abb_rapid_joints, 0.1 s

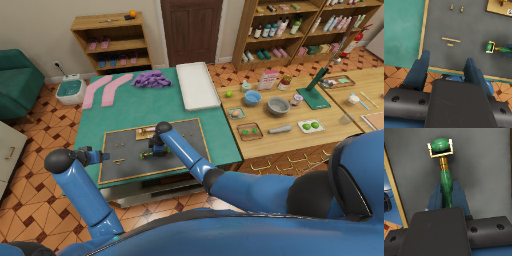R joints -30 21 73 19 -83 -59, 501 112 43, 0 37 -93, 100 -2 0, 17. L joints 23 -2 130 10 -105 -19, 450 328 193, 43 -1 -90, -1 -100 1, 60. Torso joints 726. Base. Camera 100 -15 839, 54 -12 -83, -21 -98 0
T_ROB_R: MoveAbsJ [-30.1,21.3,72.7,18.9,-82.8,-59.2], vmax, fine, tool0;
T_ROB_R: g_MoveTo 17.4;
T_ROB_L: MoveAbsJ [22.7,-1.7,130.4,10.5,-105.1,-18.6], vmax, fine, tool0;
T_ROB_L: g_MoveTo 60.2;
Set_torso [725.9];
Set_base [0.0,0.0,0.0];

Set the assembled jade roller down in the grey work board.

T_ROB_R: MoveAbsJ [-30.2,21.2,71.6,18.9,-81.6,-59.6], vmax, fine, tool0;
T_ROB_R: g_MoveTo 0.0;
Set_base [0.1,-0.1,0.0];
